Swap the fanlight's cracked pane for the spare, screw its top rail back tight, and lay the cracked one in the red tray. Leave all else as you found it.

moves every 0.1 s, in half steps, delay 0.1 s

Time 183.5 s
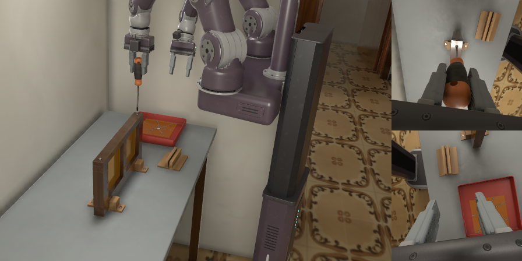C526 R498655692491591458402500521057e524541692 L461639644500600500596500471033e493536603

L501508496
L501504496
hold
hold
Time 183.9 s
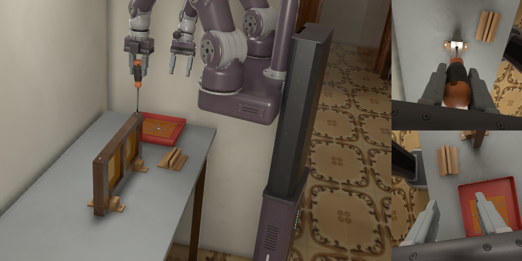C526 R498655692491591459402500521057e524542692 L461641644500600500596500471033e492536603

hold
L501502496500522500500
L501502496500548500500
L501502496500580500500
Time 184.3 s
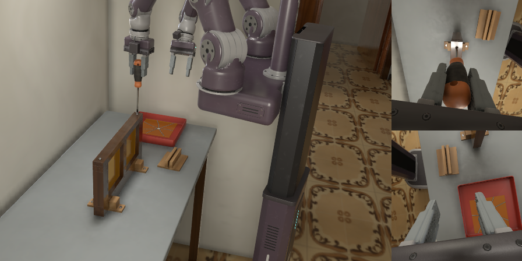C526 R498655692491591458402500521057e524542692 L461641644500600500590500456033e492537603

L501502496500602500500
L501502496500612500500
L501502496500614500500
L501502496502614501500
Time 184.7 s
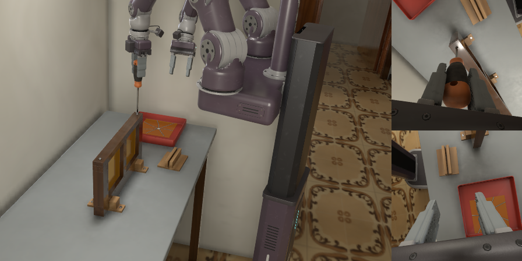C526 R498655692491591459402500521057e524542692 L461641644501600500534499406033e492537603

L501502496502616501500
L501502496501614503500
L503502499499616502500
L501502498499616502500
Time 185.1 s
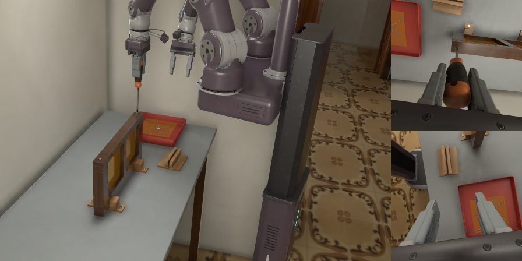C526 R498655692491591459402500521057e524542692 L461641644500600499454500411033e492537603

L501502498502616501500
L501502496502616501500
L501502496502614501500
L501502498502614501500
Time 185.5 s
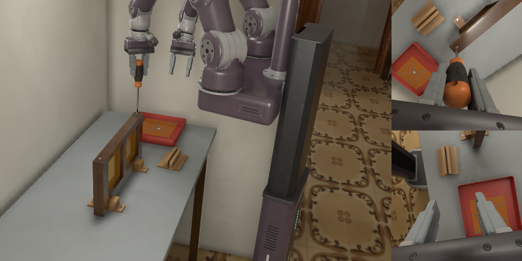C526 R498655692491591459402500521057e524542692 L461641643500600499401500484033e493536603

L501502498502614501500
L501502498502616501500
L501502498502616501500
L501502498500616500500
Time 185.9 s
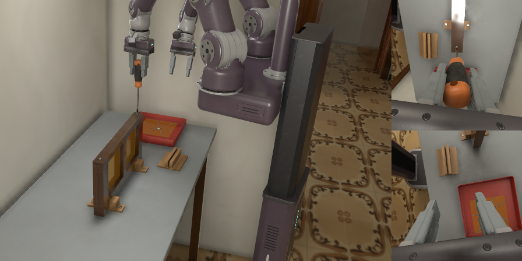C526 R498655692491591459402500521057e524542692 L461641644500600499416500554033e492537603

L501502498502614501500
L501502498502614501500
L503502499502616501500
L503502499500616500500
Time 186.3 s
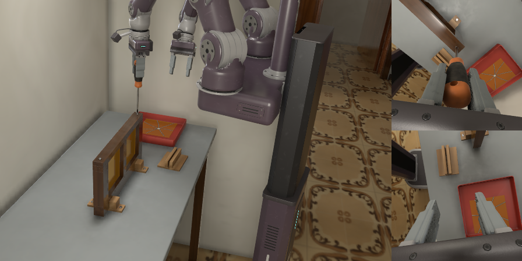C526 R498655692491591459402500521057e524542692 L461641644500600499482500598033e492537603

L501502498500614500500
L501502496501602498500
L501502496503582499500
L503502497502548501500
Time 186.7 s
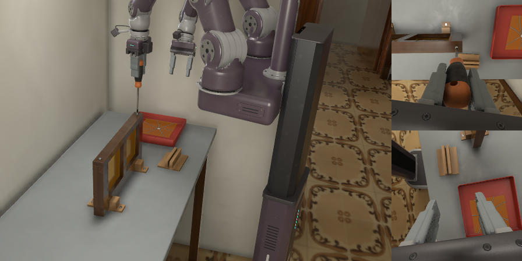C526 R498655692491591458402500521057e524542692 L461641644500600500551500586033e492537603

hold
L501502496500504500500
hold
L501502496
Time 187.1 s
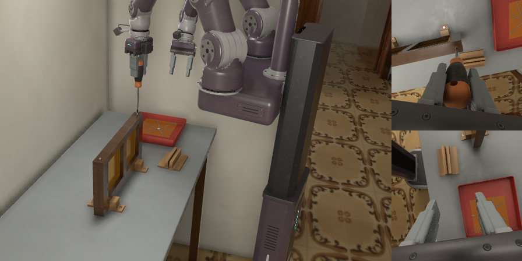C526 R498655692491591458402500521057e524542692 L461641644500600500558500581033e492537603

L501502496500496500500
L503496497500476500500
L503490497502450501500
L503490497502418501500
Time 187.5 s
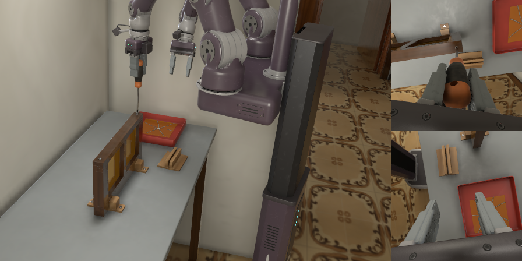C526 R498655692491591458402500521057e524542692 L461640644500600500543500590033e493536603

L502494494501394498500
L502496494501382498500
L501496496500380500500
L503498499500380500500
